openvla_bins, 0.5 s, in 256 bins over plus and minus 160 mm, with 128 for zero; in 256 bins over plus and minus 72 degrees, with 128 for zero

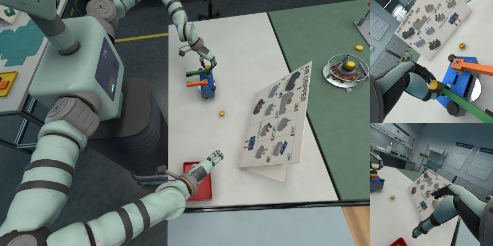R 71 127 636, 22 -7 97, 82 -52 -23, 81, tips 13 -10 103, 18 89 104, 3 90 105. L 115 -283 948, 14 44 89, -91 -30 29, 20, tips 13 -22 105, 17 -56 105, 3 -54 106. Base. Camera 1714, -12 -45 -88

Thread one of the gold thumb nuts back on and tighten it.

128 128 128 128 128 128 255 128 128 128 128 128 128 128 128 128 128 129 130 132 133 141 17 128 127 128 128 128 128 128 128 128 128 128 128
